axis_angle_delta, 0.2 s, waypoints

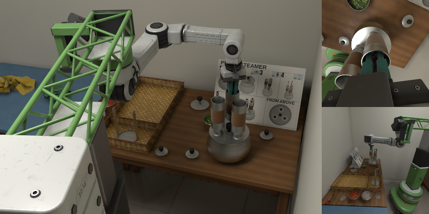R 598 -414 300, 0 0 -100, 28 -96 0, 12. Base. Camera -796 -369 1249, 79 15 -59, 13 -99 -8

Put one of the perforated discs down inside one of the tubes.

position: 0.0 0.0 -0.3; gripper: 0.0
base: 0.0 0.0 0.0
